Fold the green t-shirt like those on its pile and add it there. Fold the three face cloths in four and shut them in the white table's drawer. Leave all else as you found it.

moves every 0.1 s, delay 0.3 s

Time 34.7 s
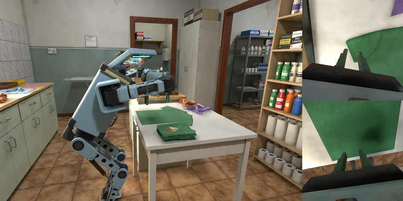C515 R491599588500600500523500403032e526546522 L542609647500600500523500403032e474540682

R476519529
R481514523
R487509515
R494505507
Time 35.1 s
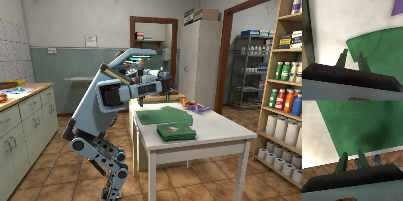C515 R480608602500600500523500403032e520551539 L542609647500600500523500403032e474540682

hold
R500500500
hold
L500501500
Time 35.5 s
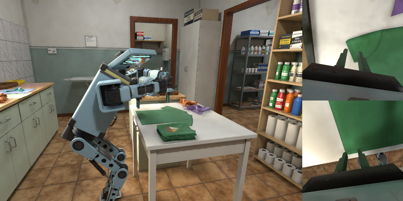C515 R475611608500600500523500403032e518552544 L542609647500600500523500403032e474540682

R500502500e500509501 L500504500
R500506501e501514500 L501508500
R499509502e499516503 L501512501
R499511502e498514504 L501515501
R498512502 L500515501
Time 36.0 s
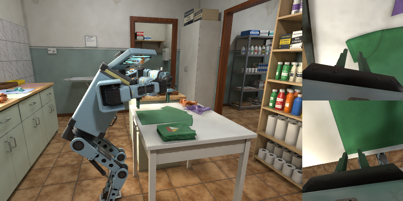C515 R475612608500600500523500403032e518556544 L542610647500600500523500403032e475541682

R498511502 L501514500
R498509502 L501512500
R499506502 L500508500
hold
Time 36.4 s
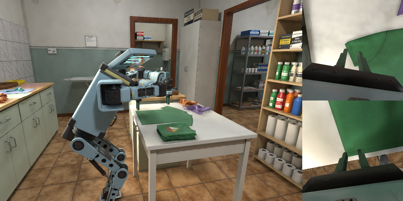C515 R474617609500600500523500403032e517560545 L543617647500600500523500403032e475544682

hold
L500500500
R501501500 L500501500
R501502500 L500503500
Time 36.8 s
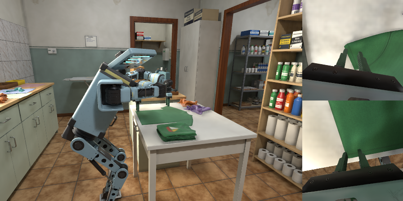C515 R474619609500600500523500403032e517561546 L543619647500600500523500403032e476545682

R500503500 L500503500
R500503500 L500503500
R500502500 L500503500
R500502500 L500504500
R500503500 L500504500
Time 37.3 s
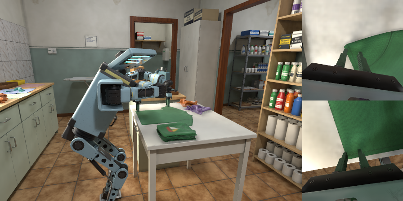C515 R474620609500600500523500403032e517562545 L543621647500600500523500403032e476545682

R500503500 L500504500
hold
hold
hold
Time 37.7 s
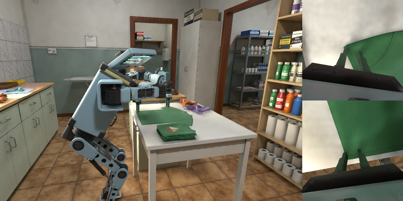C515 R474621609500600500523500403032e517562545 L543622647500600500523500403032e476546682

R500502500 L500501500
L500503500
L500504501
R500503500 L500504501
L500504500500499500500
hold
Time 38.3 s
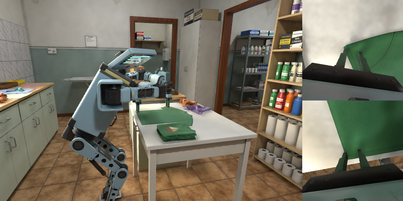C515 R474621609500600500523500403032e517562546 L543623647500600500523500403032e476547682

R500502500 L500504501500500500500
hold
hold
R500503500
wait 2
R500503499500500500497 L500504500500500500497
L501504499
R501502498500500500497 L501504498500500500497
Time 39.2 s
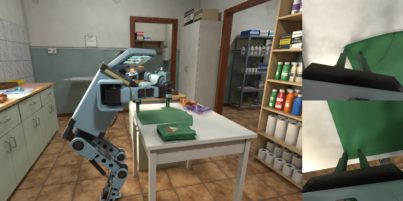C515 R474621609500600500523500403032e517562546 L543623647500600500523500403032e476547682

R501502497
R501503498500500500497 L500504498499500500497
R501503497 L501504497
R501503497500500500497 L501504497500500500497
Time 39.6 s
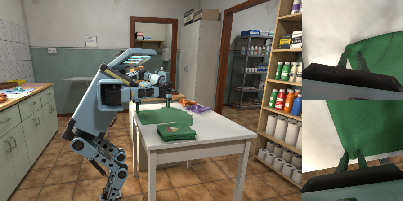C515 R474621609500600500523500403026e517562545 L543623647500600501523501403026e477547681

R501503497 L500504497
R501503497500500500497 L500504497500500500497
R501503497 L500504497
R501503498500500500497 L501504497499500501497
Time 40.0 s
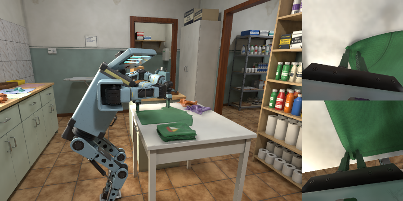C515 R474621608500600500523500403020e518562544 L543623646501600501523500403021e477547681

R501503498
R501503499500500501497 L500504499500500500497
hold
R501503500500500500497 L500503500500500500497
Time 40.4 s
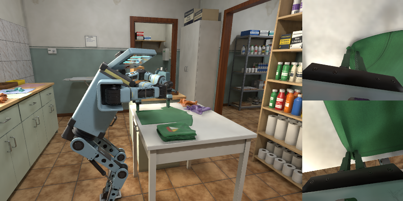C515 R475621607500600500523500403014e518562544 L543623645500600500523500403015e478547680

hold
R500503500500500500497 L500503500499500500497
hold
L500503500500500500497
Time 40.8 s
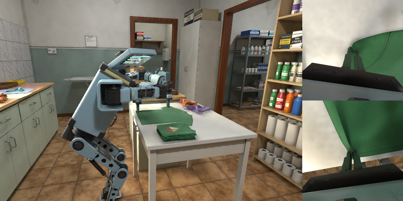C515 R475621607500600500523500403007e518563543 L543623645501600501523501403010e477547680

hold
hold
R500503500500500500490
Le500509503
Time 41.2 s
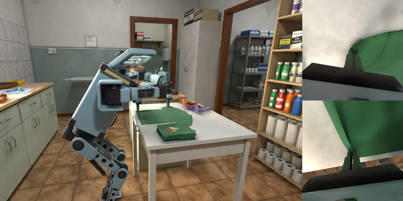C515 R475621607500600500522500403004e518563543 L544623645501600500523500403003e477547680

Le498517504
Le498519505
Le498517504
R500502500 Le500516502
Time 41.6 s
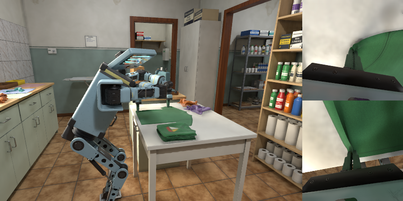C515 R475621607500600500522500403004e518562543 L544623645501600500523500403003e477550681

R501500499501500500500 L500497499501500500500
R501497498503500501500 L500490497502500500500
R501493497505500501500 L501480493504500499500
R500490496506500501500 L502473489505500498500
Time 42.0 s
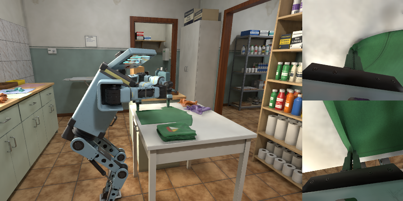C515 R475621607500600501522501403004e518562543 L543622645501600501523501403003e477555682

R501490494507500502500 L502473487505500499500
R501492494507499502500 L503476485505500499500
R501493494507499502500 L504479483505500498500
R501494494507500502500 L504480481505500498500
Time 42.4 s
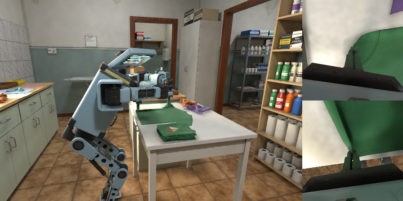C515 R475617605498600509522510403004e521562537 L544612641503600507523506403003e479550680

R502494493507500502500 L505481478506500498500
R502494492507500502500 L506482475506500498500e513482477
R502495492507500502500 L506483473505500498500
R502496492507500502500 L506485472505500498500
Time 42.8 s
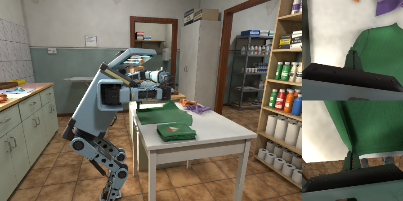C515 R476614602495598520523521405004e525563530 L546603632506599515524514404003e483544673

R501497492507500502500 L507489472505500498500
R502497492508500502500 L507492473506500498500
R502498492508500502500 L507496474506500498500
R502500492507500502500 L506501474506500497500
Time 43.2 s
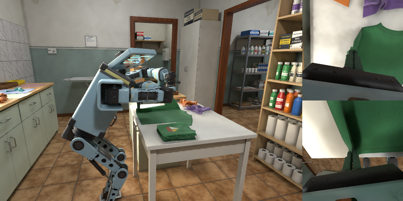C515 R477612598492594532522533408004e528565521 L549596618509597524524522405003e489538662

R502501492507500502500e503506478 L506507474505501497500
R502501492508500502500 L506511474505500498500
R501502493508500502500 L506514474506500498500
R501503493508500502500 L507517475506500497500
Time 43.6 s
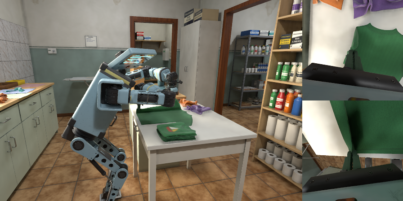C515 R478612595490591541521542412004e529568511 L552597608513594532525528407003e494537649

R502504492508500502500 L506519476506500497500
R502504492508500502500 L505520477506500498500
R502504493508500502500 L505520479506500498500
R502505493508500502500 L505520481506500497500
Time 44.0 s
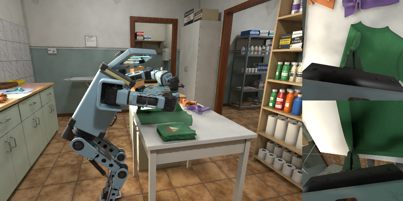C515 R478613592488584552519554418004e529574500 L554604597516590540526535410003e499541636

R501506493509500502500 L505521482506500497500
R501506493509500502500 L504523483506500497500
R501506494508500502500 L503520487506501498500
R501505495506500502500 L502515492504501498500e502518485
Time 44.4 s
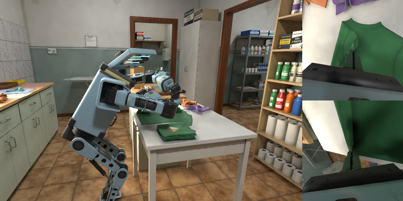C515 R479616588486577562518564425004e527581489 L556613588519586548528542414003e501548622

L501508496502500499500
hold
hold
hold
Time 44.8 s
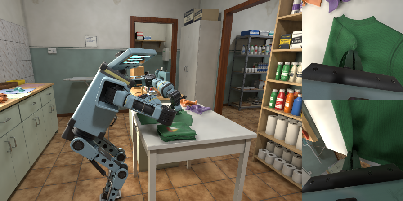C515 R480618586484571569516571431004e524586480 L557620584521582553528547417003e501554615

R500500500500500500516 L501500500500500500517
R500500499 L501500499e500504500
R500500498499500500500 L501500498e500506500
R500500498 L501500498
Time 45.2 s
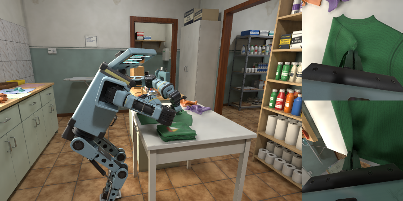C515 R480618586484571569516570431009e524585480 L557620584521582553528547417008e501554615

R500500499499500499500 L501500498
R501500499
L500500499
Le500503501
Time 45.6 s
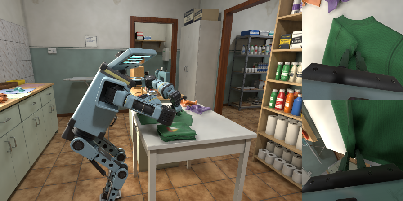C515 R480618585484572568517569430020e524585480 L558619583521582554528547417020e501556614

hold
hold
hold
R501500495497500500500e502492500 L501500493498501499500e500504500
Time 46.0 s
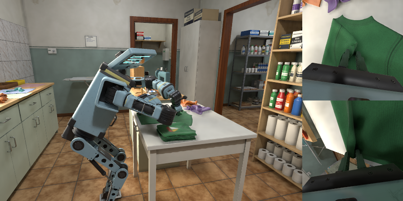C515 R480618585484572567517569430020e524585480 L558619583521582553528547417020e501557614

R502500489493500499500e504486501 L502500486495501498500e500506498
R503499485490500497500e506481503 L502499481493501497500e500506499
R504498483487500497500 L503497480492502497500
R505495483485500497500 L502494485490502500500
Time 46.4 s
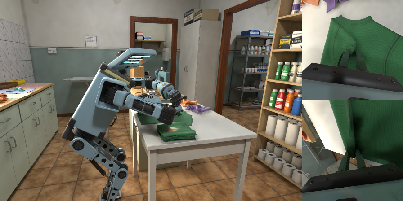C515 R480618583485575564517566427020e525582480 L558619580523583550528544415020e501558614

R505491485485500496500 L500491492490501503500e500491509
R506487488486500496500 L499486497490501505500
R507483489486500497500 L498481497489500506500
R507482488485500497500 L498480497489500506500
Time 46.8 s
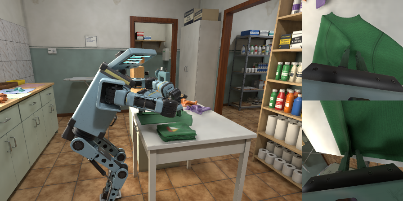C515 R482615576489588547520548415020e528571484 L559617573524590538527531409020e502557615

R507483488486500496500 L498481498490500506500
R508485486488500497500 L496483501491500506500
R508486485489500498500 L495485506491500505500
R509487483490500498500 L492486511492500505500
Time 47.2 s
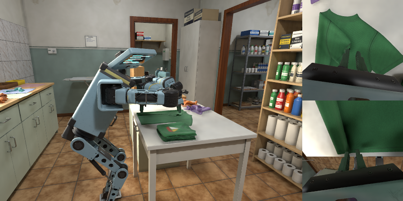C515 R485607571494596527522528406020e530558491 L558608572515596523524519405020e502553620

R509489482491500497500 L490487517492500505500
R510489481491500497500 L488488522492500506500
R510490481491500498500 L486489525492500506500
R508493484492500499500 L488492522494500504500
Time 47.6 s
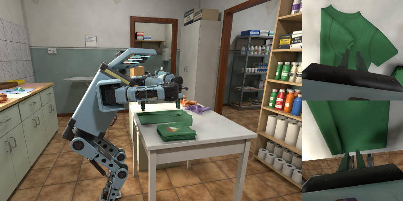C515 R489602563497599513522513403020e529551490 L555602577508599510523508403020e501552631

R506495487494500499500 L491494516496500503500
L495497508497500502500
R501500498
hold
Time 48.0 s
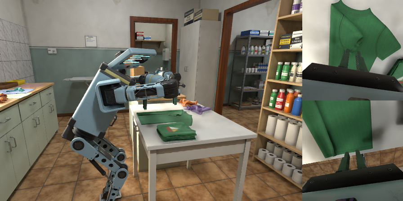C515 R492598556499600501522501403020e528547487 L550598586501600501523500403020e499552644

hold
R504500490500500500510e497498487 L496500502501500500510
R510500479 L492500503
R516500468500500499500 L487500503
R521500462 L483501503
